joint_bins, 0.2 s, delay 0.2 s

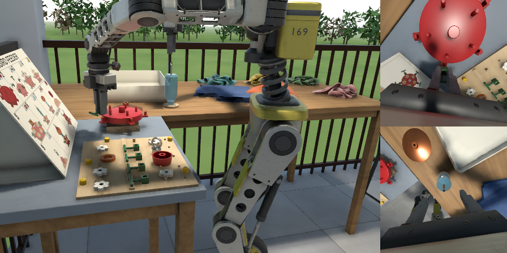R joints 128 61 -123 121 -74 82 -127, 368 -258 1047, 0 0 -100, 0 -100 0, 76. L joints 91 20 -115 69 -79 67 -76, 535 127 882, 0 0 -100, -84 54 0, 15. Torso joints 445. Base. Camera 157 1058 1163, 9 -94 -32, -99 -10 3

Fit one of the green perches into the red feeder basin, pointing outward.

128 128 128 128 128 128 128 176 124 126 127 125 127 125 127 0 128 128 128 128
